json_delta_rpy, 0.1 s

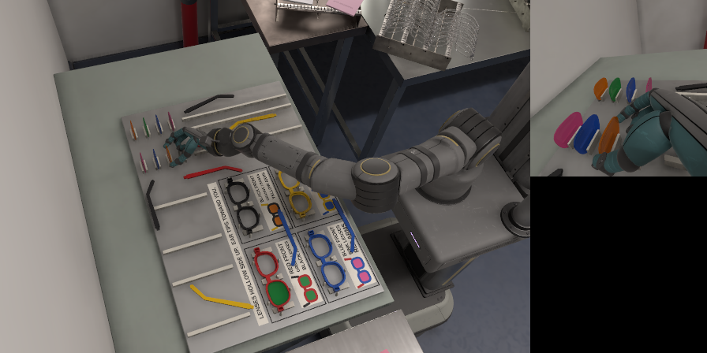R 640 -284 38, 82 8 -57, 1 -99 -12, 32, tips 13 8 105, 13 69 105, 5 37 62. Base. Camera 755 419 1088, -25 -46 -85, -93 35 9

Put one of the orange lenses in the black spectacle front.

{"arm": {"grip": 0.41}}
